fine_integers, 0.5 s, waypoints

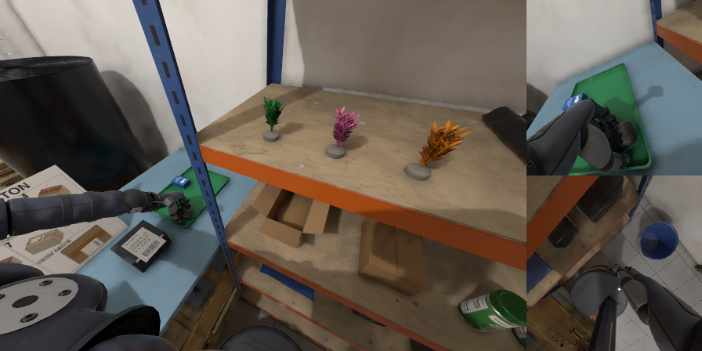R 90 -381 811, 3 88 -47, 6 -47 -88, 30, tips 56 104 74, 27 144 97, 4 153 102, -18 145 97, -40 122 85. L 437 457 805, 2 -17 -99, -99 -14 1, 44, tips 15 -8 125, 21 -67 126, 4 -66 126, -13 -67 121, -28 -69 109. Base. Head 17 43. Camera 129 25 1402, 70 22 -68, 30 -96 0
9033,-38117,81076,-20577,-405,-726,2977,5572,10369,7418,2689,14353,9656,415,15339,10194,-1787,14457,9749,-3999,12244,8493,43731,45652,80455,22757,-19850,1890,4357,1473,-810,12485,2052,-6689,12602,431,-6646,12551,-1279,-6698,12133,-2782,-6927,10934,0,0,0,3002,7494

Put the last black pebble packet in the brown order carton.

9034,-38120,81075,-20578,-404,-727,2932,5564,10385,7470,2685,14356,9651,413,15298,10231,-1792,14459,9745,-3967,12241,8533,43725,45646,80449,22755,-19849,1889,2453,1520,-1068,12430,2059,-5799,12502,431,-5856,12526,-1278,-5628,12134,-2798,-5725,10937,23,0,-1,2985,7493
